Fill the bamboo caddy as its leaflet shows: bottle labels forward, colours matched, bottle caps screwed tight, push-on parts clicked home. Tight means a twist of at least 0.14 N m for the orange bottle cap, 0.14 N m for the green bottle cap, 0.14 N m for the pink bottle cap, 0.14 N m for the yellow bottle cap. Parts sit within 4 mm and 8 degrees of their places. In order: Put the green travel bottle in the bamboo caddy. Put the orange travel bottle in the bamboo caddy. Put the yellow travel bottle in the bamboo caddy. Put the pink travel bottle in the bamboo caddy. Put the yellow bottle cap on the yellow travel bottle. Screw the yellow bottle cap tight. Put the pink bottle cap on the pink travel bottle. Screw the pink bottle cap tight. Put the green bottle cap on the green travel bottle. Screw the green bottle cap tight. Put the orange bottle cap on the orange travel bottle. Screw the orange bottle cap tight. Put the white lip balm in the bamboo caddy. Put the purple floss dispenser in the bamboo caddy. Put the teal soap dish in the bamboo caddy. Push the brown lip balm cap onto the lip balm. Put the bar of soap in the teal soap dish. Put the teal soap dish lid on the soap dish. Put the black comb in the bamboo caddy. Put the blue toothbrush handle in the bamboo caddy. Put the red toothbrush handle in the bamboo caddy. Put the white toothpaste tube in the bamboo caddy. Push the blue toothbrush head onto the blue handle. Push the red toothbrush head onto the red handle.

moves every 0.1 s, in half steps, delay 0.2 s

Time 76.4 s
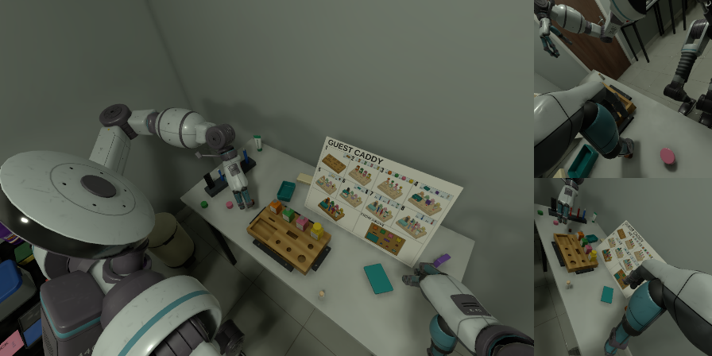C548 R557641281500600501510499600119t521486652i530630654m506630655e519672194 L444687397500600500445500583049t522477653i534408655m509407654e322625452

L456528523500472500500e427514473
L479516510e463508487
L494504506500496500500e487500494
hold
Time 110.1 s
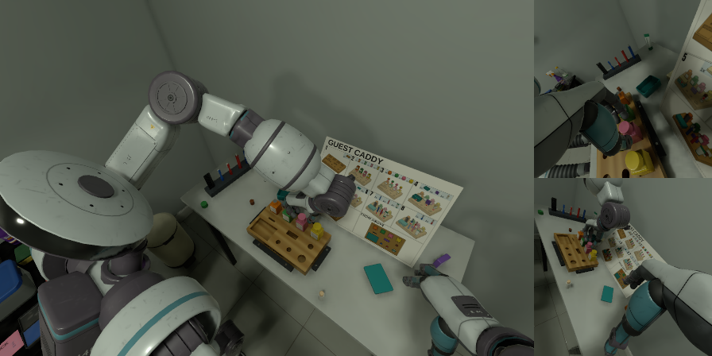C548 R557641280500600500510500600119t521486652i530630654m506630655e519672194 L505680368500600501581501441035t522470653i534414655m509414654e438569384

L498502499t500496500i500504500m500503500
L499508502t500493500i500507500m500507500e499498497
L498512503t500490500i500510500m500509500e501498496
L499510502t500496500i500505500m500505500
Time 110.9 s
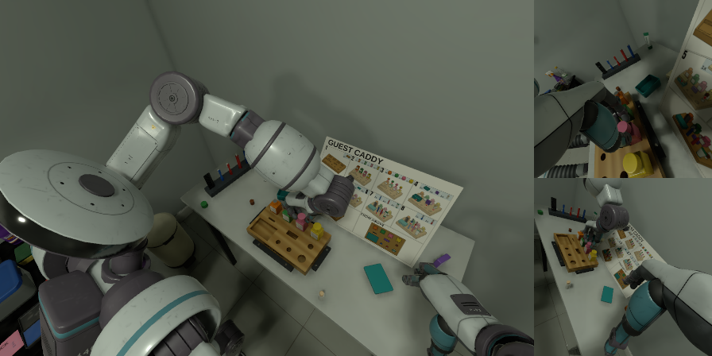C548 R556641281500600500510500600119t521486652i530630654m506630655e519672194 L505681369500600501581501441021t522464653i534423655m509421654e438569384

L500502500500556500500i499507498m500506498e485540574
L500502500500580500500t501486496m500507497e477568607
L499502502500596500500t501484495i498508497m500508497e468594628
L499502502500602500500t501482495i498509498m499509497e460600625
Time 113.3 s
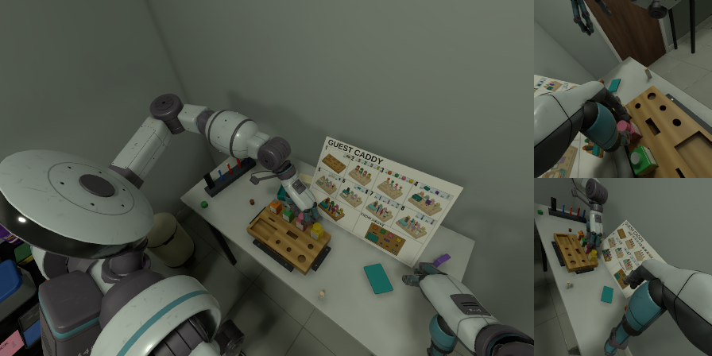C548 R556641281500600500510500600119t521486652i530630654m506630655e519672194 L505683368501600501438500578017t522461652i533424654m508423654e394620447

L502502501501594503500e578560470
L502502501501600503500e588536458
L503500499501602503500
L503500499503604502500e598508440
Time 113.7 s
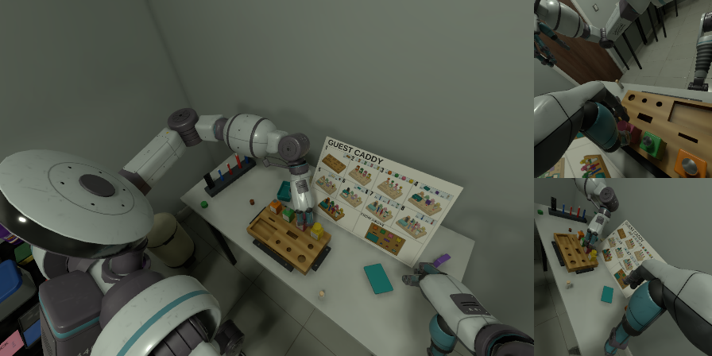C548 R556641281500600500510500600119t521486652i530630654m506630655e519672194 L505683369501600500497500600017t522461652i533424654m508423654e407632442

L501500498503604502500e595484436
L501500498503602502500e589472434
L501500498503588502500t498482494i499509497m501509496
L500500500503568502500e551476455
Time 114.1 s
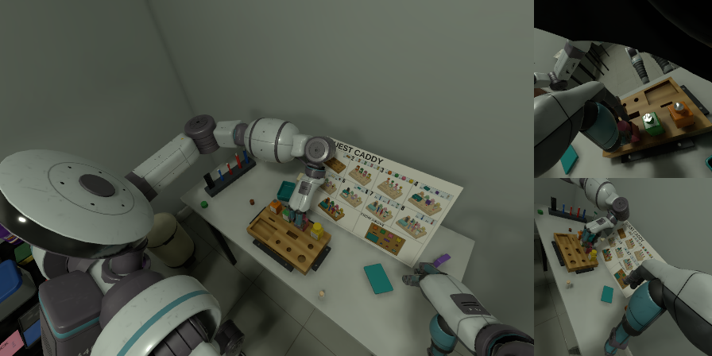C548 R557641281500600500510500600119t521486652i530630654m506630655e519672194 L505683369501600499557500582017t523461652i533424654m508423654e421633434

L499500502503540502500
Lt494482494m500507497
L499500502
hold
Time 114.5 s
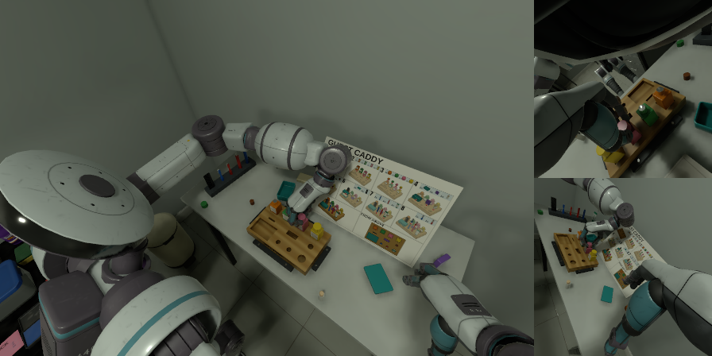C548 R557641280500600500510500600119t521486652i530630654m506630655e519672194 L505683368500600499585500553017t526461653i534423654m508424653e432629425

Lt495485496i499508498m501506498
L499498502t497494498i499503499m500503499
Lt500501500i500499500m500499500e501490498
L499498502
Lt499501500m500499500
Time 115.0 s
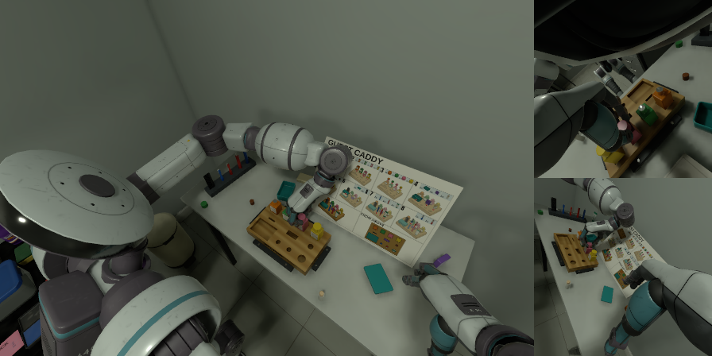C548 R557641281500600500510500600119t521486652i530630654m506630655e519672194 L505682368500600500585500553018t527461653i534423655m508424654e432628425

Li500499500m500499500
Lt499502500i500498500m500498500
L500498500t498506500i500493500m500493500
L500496500t496511500i500490500m501488500
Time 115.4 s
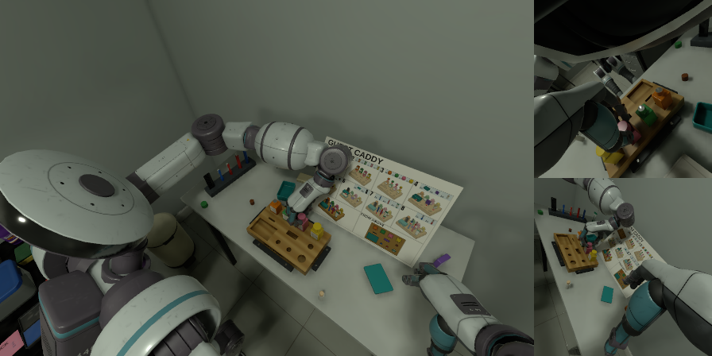C548 R556641281500600500510500600119t521486652i530630654m506630655e519672194 L505682369500600500585500553021t527463653i534421655m508422654e432628425

L497488501t496512500i500488500m501487500
L494478501500498500500t497508500m501492500
L475468509500488500500
L446464520500476500500e439480548
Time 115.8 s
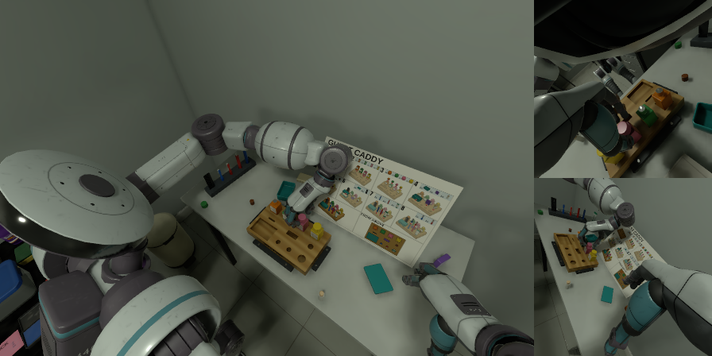C548 R557641281500600500510500600119t521486652i530630654m506630655e519672194 L505681369500600500585500553045t523475653i534409655m509408654e431627425

L412472535500462500500t499500500e397480576
L384484545498450499500e359492593
L369496550497442501500e333502596
L366500550497440501500e318504586
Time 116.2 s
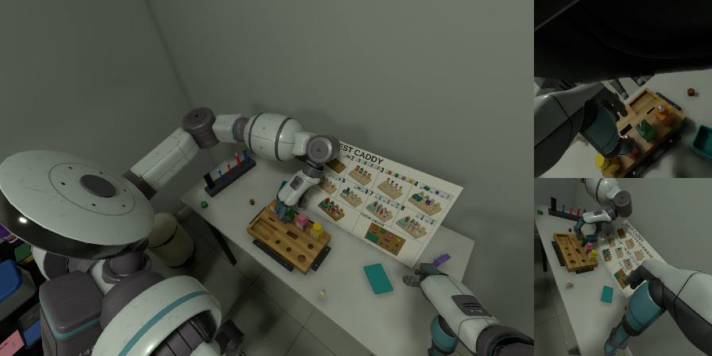C548 R557641280500600501510499600119t521486652i530630654m506630655e519672194 L492675373500600501573499569049t522477653i534407655m509407654e413623439

L371500549497442501500e315504569
L373500547496442502500e314504552
L374500546496444502500e310506537
L375502547497444501500e304504521
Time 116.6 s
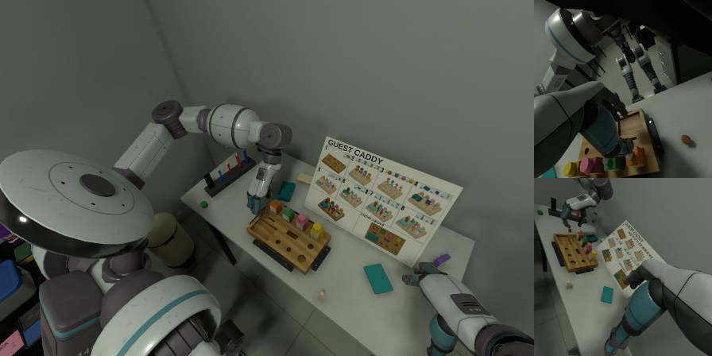C548 R556641281500600501510499600119t521486652i530630654m506630655e519672194 L466675383501600501539498592049t521477653i534407655m509407654e376623453

L377510548497444501500e302512505
L379524545497446501500e303518489
L383538542496448502500e310528475
L387550543499450502500e313528460
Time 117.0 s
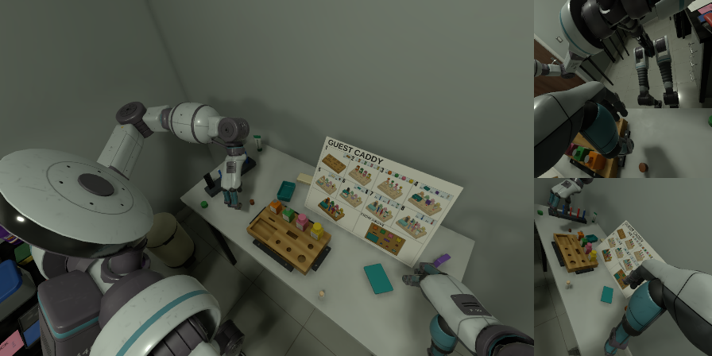C548 R556641281500600501510499600119t521486652i530630654m506630655e519672194 L444675391501600501505499600049t521477653i534407655m509407654e346624456

L386562542499450502500e314538444
L387562543500450500500e321536427
L392560539499452502500e336532418
L416548528499464502500
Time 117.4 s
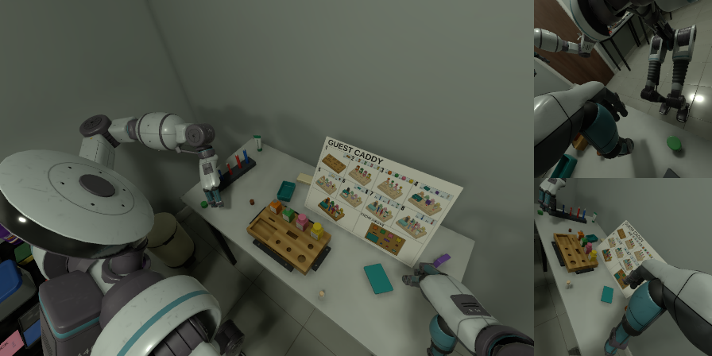C548 R557641281500600501510499600119t521486652i530630654m506630655e519672194 L417687401500600500465500594049t521477653i534407655m509407654e298632444

L446532520500476500500
L476516511502488501500
hold
hold
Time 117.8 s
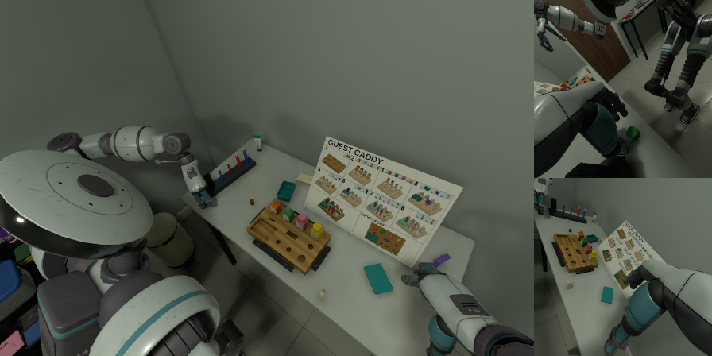C548 R556641281500600501510499600119t521486652i530630654m506630655e519672194 L402696406501600499443501582049t521477653i534407655m509407654e279636432

hold
L499510497t500499500i499502500m500501500
L499522494t500495500i499505500m500504500
L499532494i500505500
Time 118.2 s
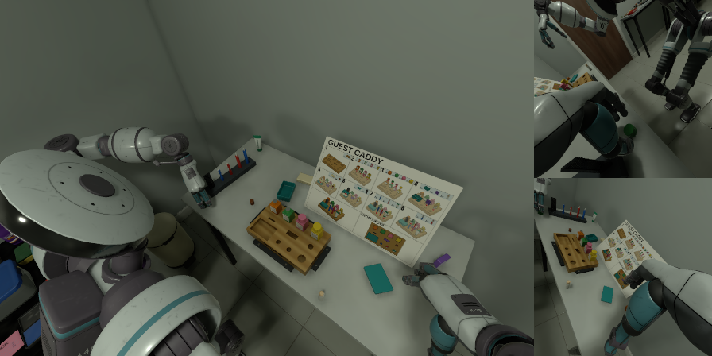C548 R557641281500600500510500600119t521486652i530630654m506630655e519672194 L402696406500600500443500582049t521477653i534407655m509407654e279636432

L499532497t500496500i500505500m500504500
L498520499t500497500i500505500m500504500
Lt500497500i500505500m500504500
L500500500t500497500i500505500m500504500
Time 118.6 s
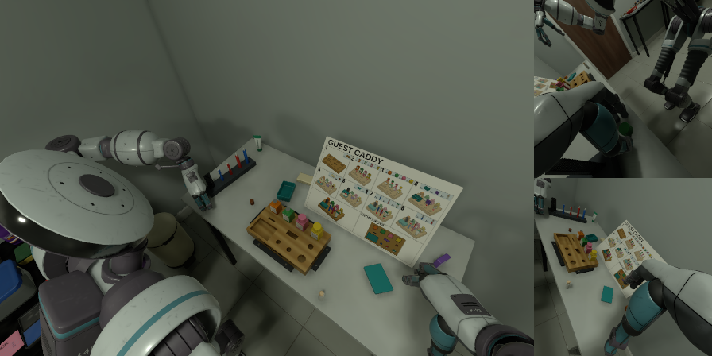C548 R556641281500600500510500600119t521486652i530630654m506630655e519672194 L401702406500600500443500582039t522472653i534413655m509412654e279637433

Lt500497500i500505500m500504500
Lt500497500i500505500m500504500
Lt500496500i500505500m500504500
Lt500496500i500505500m500504500
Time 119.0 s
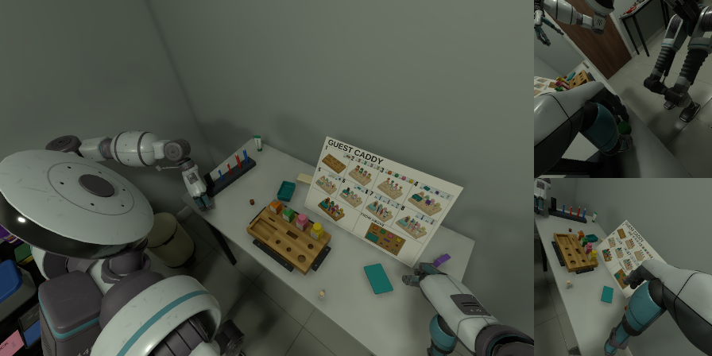C548 R556641281500600500510500600119t521486652i530630654m506630655e519672194 L401702406500600500443500582031t522469653i534419655m509416654e279637433

Lt499496500i500505500m500504500
Lt500501500i500501500m500504500
Lm500504500
Lt500499500i500502500m500499500
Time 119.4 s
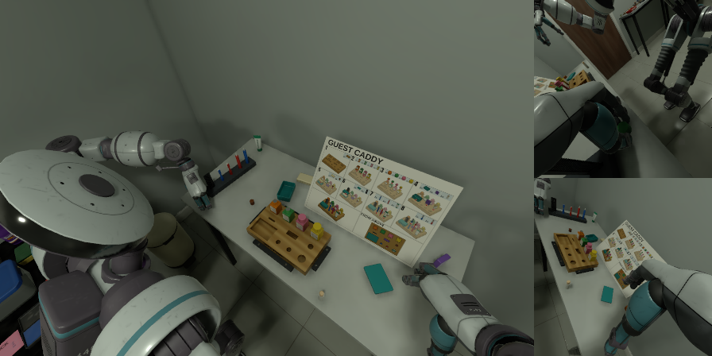C548 R556641281500600500510500600119t521486652i530630654m506630655e519672194 L401702406500600500443500582022t521465653i534425655m509422654e279637433

L500498500t500491499i499505499m500500499
L504486498500496500500t501486497i499507498m500503498
L512470496500490500500t501488497
L533442491500474500500t501489497i499507498m500506499
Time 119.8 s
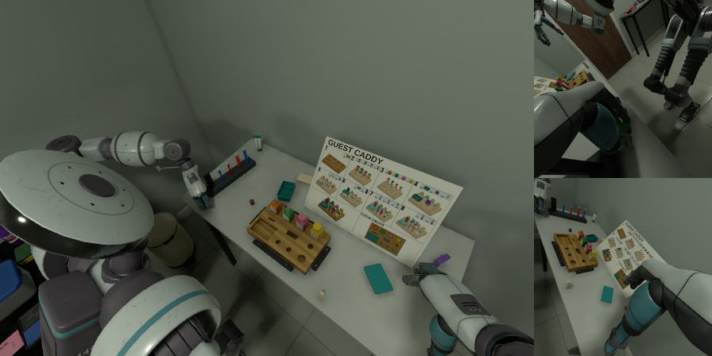C548 R556641281500600500510500600119t521486652i530630654m506630655e519672194 L401702406500600500443500582020t521464653i534426655m509422654e279637432

L552420484500458500500
L567406479500446500500t501489497m500506498e524468518
L573402477500440500500t501487497i499508498
L576398476498438499500t502485496i499508497m499507497
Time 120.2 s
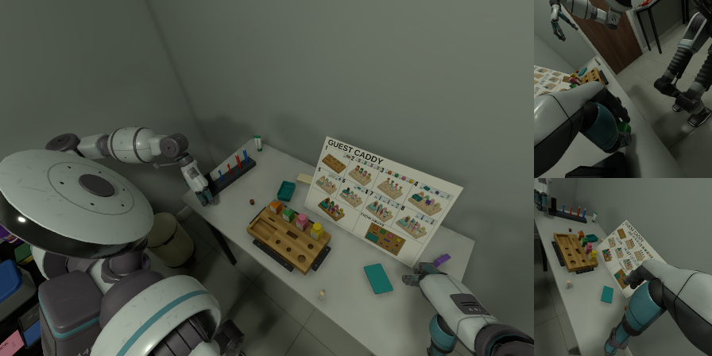C548 R556641281500600500510500600119t521486652i530630654m506630655e519672194 L409689403499600500427499568019t521464653i534426655m509423654e282633435

L575400473499438497500
L577406474499438497500e573440534
L577414474501436498500e587428536
L580438474501434498500e601426536
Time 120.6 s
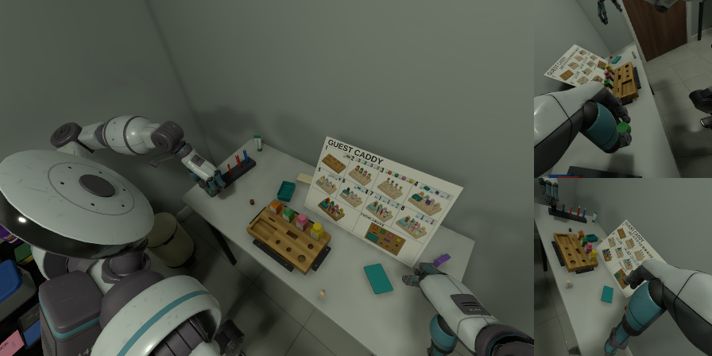C548 R556641281500600500510500600119t521486652i530630654m506630655e519672194 L422671399498600500407499536018t521464653i534427654m509424654e291627440

L583464473501434498500e623434536
L583482473501434498500e642448536
L584492474501432498500e661448528
L587500474501430498500e675438515
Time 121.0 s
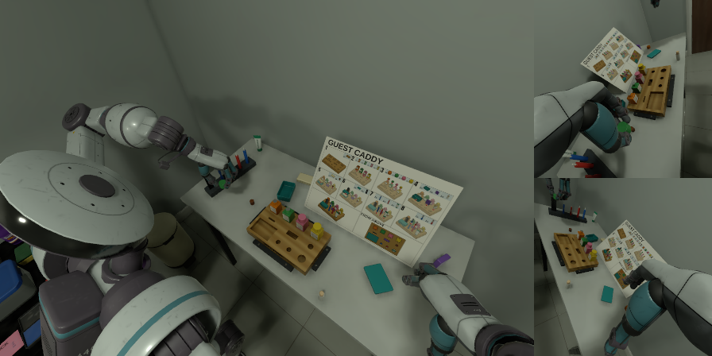C548 R556641281500600500510500600119t521486652i530630654m506630655e519672194 L440658393498600499401498485018t521464653i534427654m508424654e319610449

L588508472503430499500
L586516471503430499500
L585526470504430501500e689430465
L585536473504428501500e686436451
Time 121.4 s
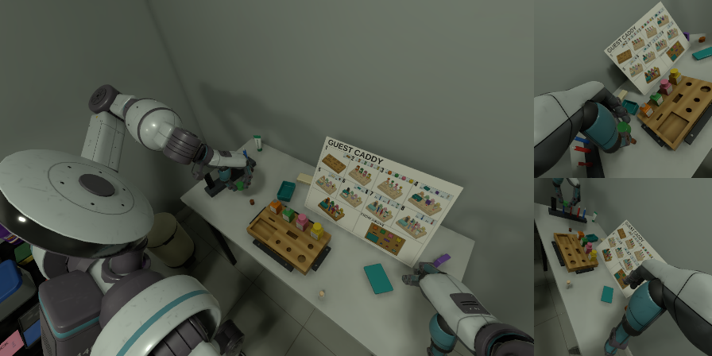C548 R556641281500600500510500600119t521486652i530630654m506630655e519672194 L458658388499600498420498440018t521464653i534427654m508424654e355598450

L588546472504428501500e688462440
L592554470502426501500e686492436
L596560470502422501500e683512427
L593554473502426501500e662524425
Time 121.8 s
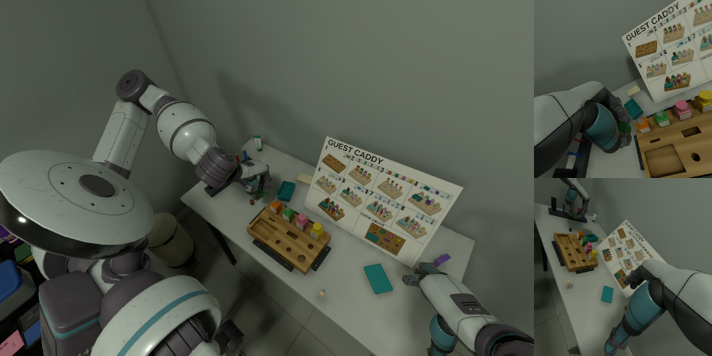C548 R556641281500600500510500600119t521486652i530630654m506630655e519672194 L475665383500600499459499409018t521464653i534427654m508424654e392590439

L568544478503444502500e619520437
L542526487503464499500e566496455
L516512494503484499500
hold
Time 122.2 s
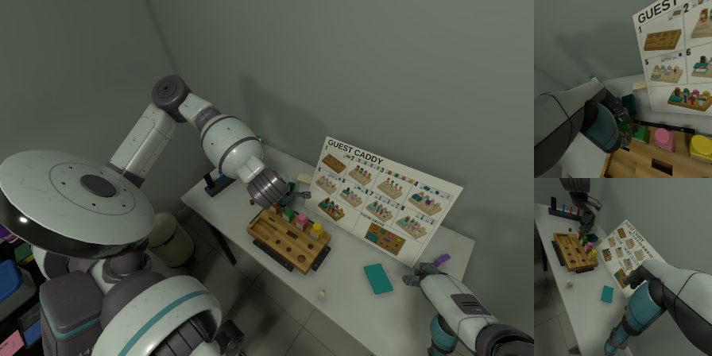C548 R557641281500600500510500600119t521486652i530630654m506630655e519672194 L492675378499600500504500400018t521464653i534427654m508424654e416593427

L500500500500500500500t502486497i498507498m500506498
Lt501489498i498506499m500504499
L502502501m500504498
L501506503
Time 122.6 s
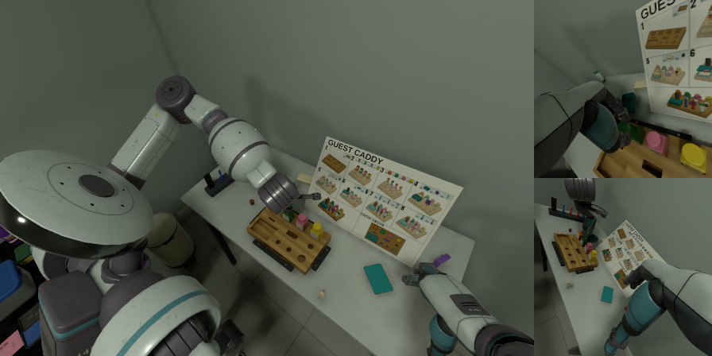C548 R556641281500600500510500600119t521486652i530630654m506630655e519672194 L493676377499600500509500400018t521464653i534426655m509423654e418592426

L501510506501500503500
L503516507499500504500
L504518505
L503518502
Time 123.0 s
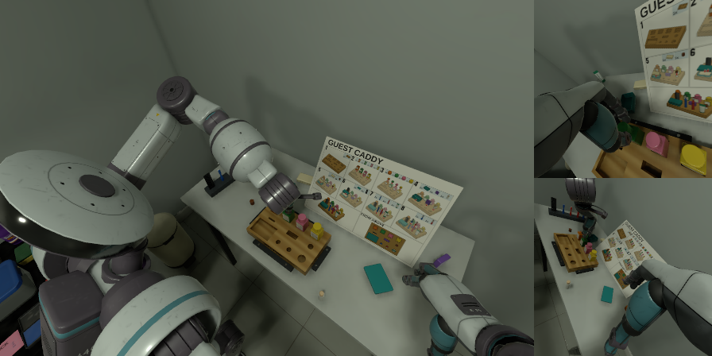C548 R556641281500600500510500600119t521486652i530630654m506630655e519672194 L493677378498600501508501400018t521464653i534426655m509423654e418593426

L502514501
Lt502487496i499507497m500506498
L502510501500508500500t502485496
L500502500500526500500t502489497i499506498m500505499
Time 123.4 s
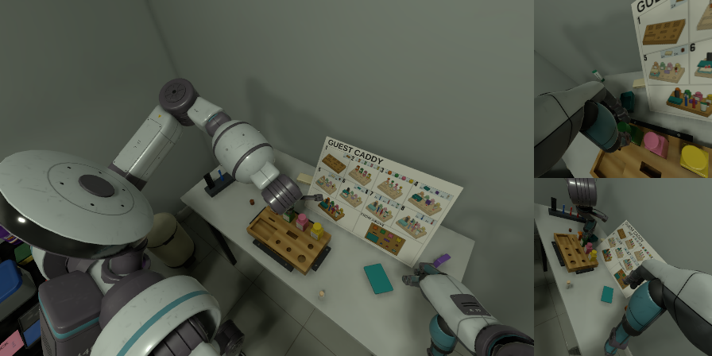C548 R556641281500600500510500600119t521486652i530630654m506630655e519672194 L493679378497600500508500400018t521464653i533427655m509423654e419595426

L500500500500548500500t502488497e468492519
L498502499500574500500t501486496i499507497m500505498e446486531
L498502499500592500500t501485496i498509497m500506498
L498502499500602500500e409508557
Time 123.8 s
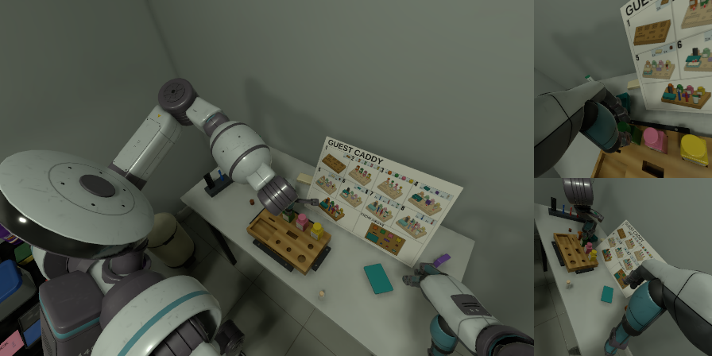C548 R556641281500600500510500600119t521486652i530630654m506630655e519672194 L494680378497600501485500401018t522464653i534426655m509424654e413594430

L497502501499604497500e398518560
L497502501498602496500
L497502501497600498500e396538556
L498502503498596499500
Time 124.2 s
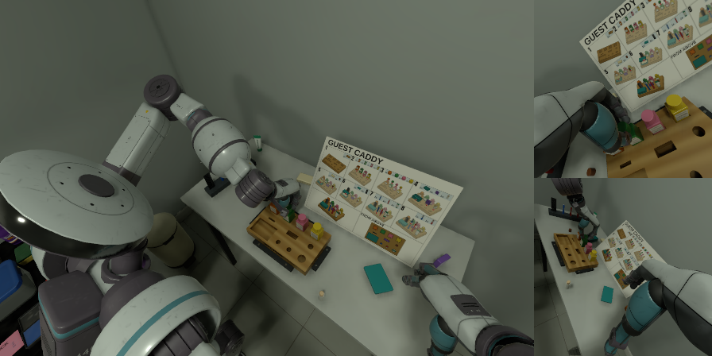C548 R556641281500600500510500600119t521486652i530630654m506630655e519672194 L494681378497600504425500434018t522464653i534427655m509424654e395596441

L498502503498590499500e421522532
L499502502497580498500e436504520
L501502503497574498500
L501502503497570498500
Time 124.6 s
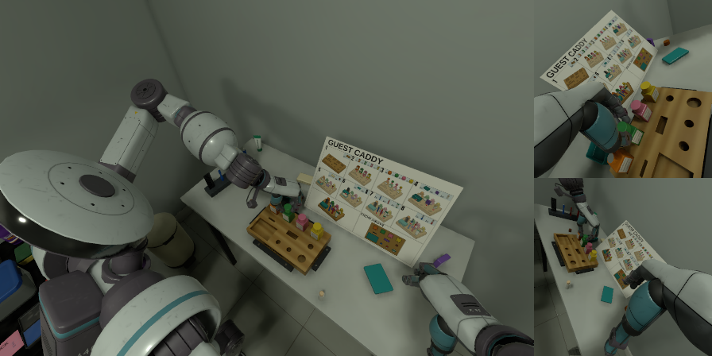C548 R556641281500600500510500600119t521486652i530630654m506630655e519672194 L493681378499600505401499487018t522464653i534427655m509424654e383600446

L501502506496566499500t499485496
L502500504497564501500
L501502503498564499500e499574519
L501502503498566499500
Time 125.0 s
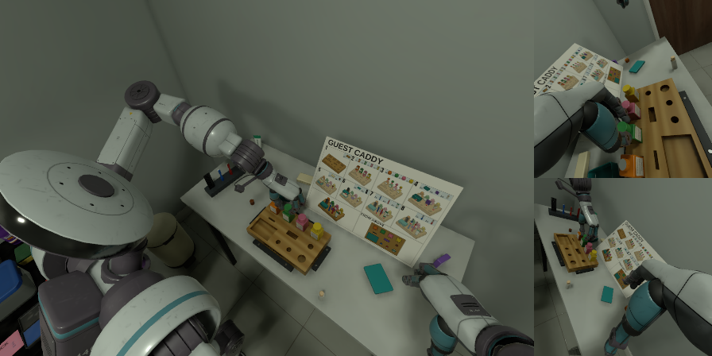C548 R556641281500600500510500600119t521486652i530630654m506630655e519672194 L493681378501600503409500541018t522463653i534427655m509424654e376605450

L501502503497570501500
L501502503499574502500e537570503
L502502501499582502500
L502502501502590501500e576556483
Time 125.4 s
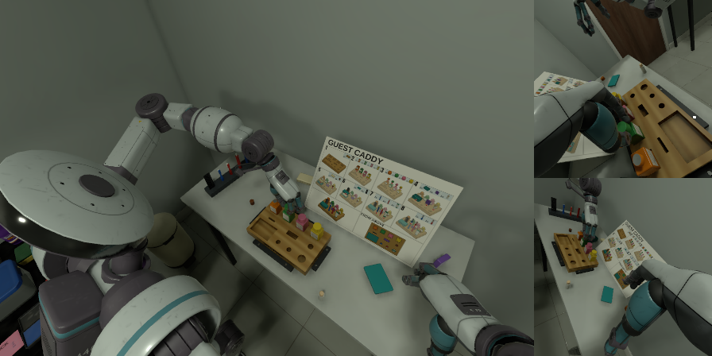C548 R556641281500600500510500600119t521486652i530630654m506630655e519672194 L493681378503600502438500578018t521463653i534427655m509424654e380621452

L502502501502598501500e589546475
L502502501502602501500e597530466
L503502499501602503500
L503502499501602503500e600508454
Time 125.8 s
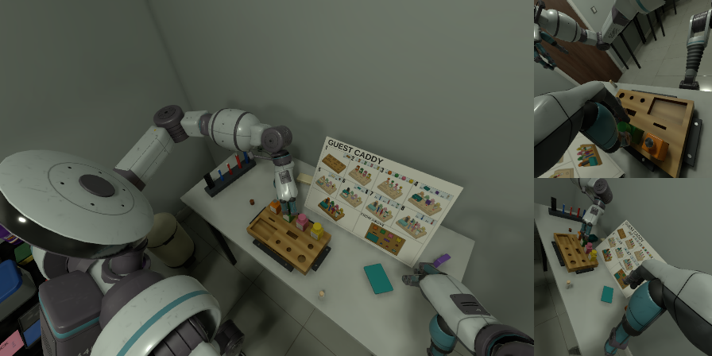C548 R556641281500600500510500600119t521486652i530630654m506630655e519672194 L493681378504600500488500599018t521463653i534427655m509424654e391630450

L503502499503602502500
L503502499504600501500e589488449
L503502499503584502500e570466455
L503500499503564502500e548440464
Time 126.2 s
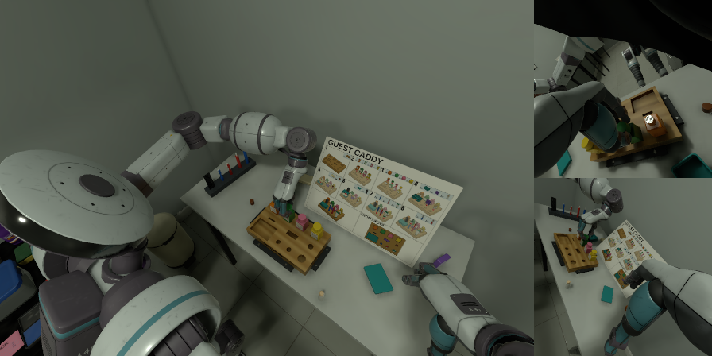C548 R556641281500600500510500600119t521486652i530630654m506630655e519672194 L493681378503600497556501583018t521464653i534427655m509424654e409633441

L502500501503536502500e527448477
L502500501
Lt500487497i499507498m500505498
Lt500490498i499506498m500504499
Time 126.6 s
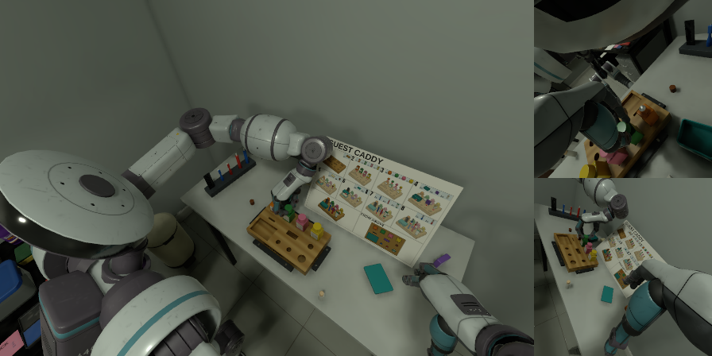C548 R556641281500600500510500600119t521486652i530630654m506630655e519672194 L493681378501600496587501549018t521463653i534427655m509424654e419625435

Lt500491498i499505498
Lt500497499i499502499m500502499
L500498500t500500499i499500500m500500499
Li500499500m500499500
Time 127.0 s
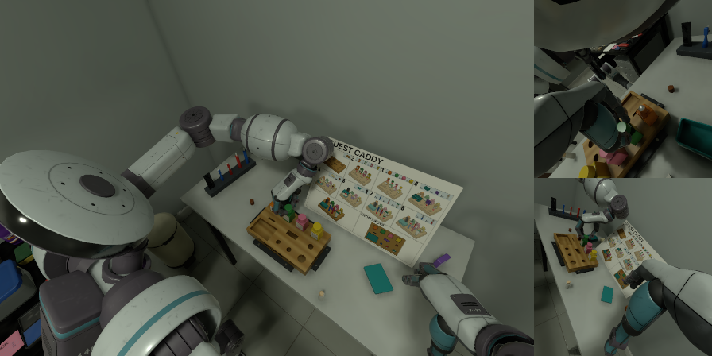C548 R556641281500600500510500600119t521486652i530630654m506630655e519672194 L493681378501600497587501549019t521464653i534426655m509423654e420624434

Lt500500499
Lt500501500i500499500m500499500
Lt500502500i500497500m500497500
L501494498502482501500t500506501i500492500m500493500
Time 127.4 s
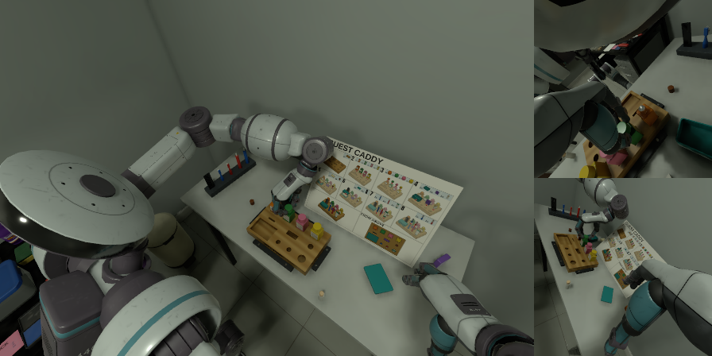C548 R556641281500600500510500600119t521486652i530630654m506630655e519672194 L493681378501600497587501549022t521466653i534425655m509422654e420624434

L501488498506460502500t500506500i500489499m500492500e481484511
L500490500505434503500t500503500i500492500m500495500e460484524
L500494500502412501500e436492539
L499500502498400499500t500499500e417500548
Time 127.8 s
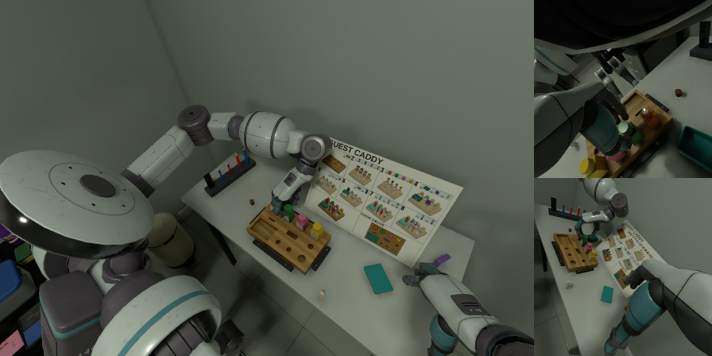C548 R557641281500600500510500600119t521486652i530630654m506630655e519672194 L494679378500600501572500569037t521471653i534414654m509414654e416622436

L498500503497396498500e405492550
L499500502497396498500
L497498501497396498500e397474540
L498498499497398498500e401456530
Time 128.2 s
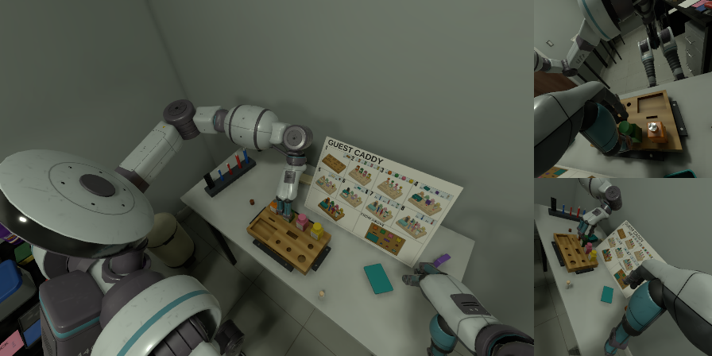C548 R556641281500600500510500600119t521486652i530630654m506630655e519672194 L494679379499600502509499600037t521471653i534413655m509414654e399620445

L498498499498400496500
L498498499498408496500e422422506
L498498499498418496500
L498498499498428496500e464394474
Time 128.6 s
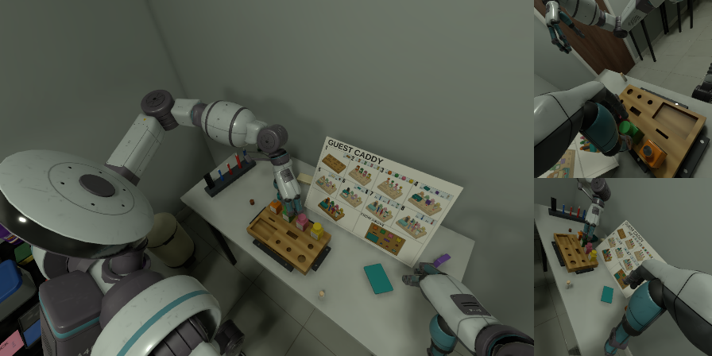C548 R556641281500600500510500600119t521486652i530630654m506630655e519672194 L493679379498600501443498582036t521471653i534413655m509414654e382607449

L499500497499438497500
L498498499499448497500
L498500499499452497500e502394446
L498500499500452500500e509406446
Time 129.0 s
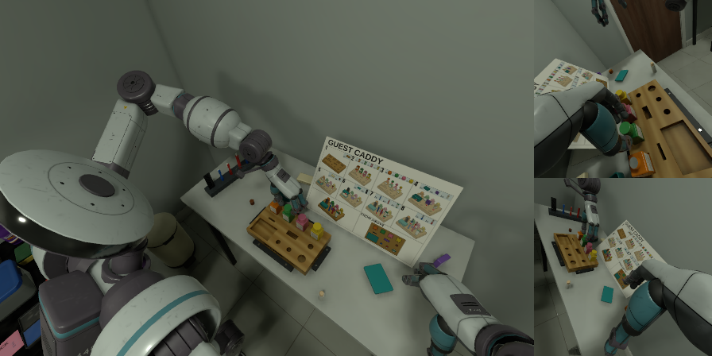C548 R556641281500600500510500600119t521486652i530630654m506630655e519672194 L494679378499600500415499552036t521471653i534413655m509414654e378591444

L499500497500452500500e509442465
L499502497500452500500e504492493
L499500502503450499500e504528515
L501500503503450499500e508550527
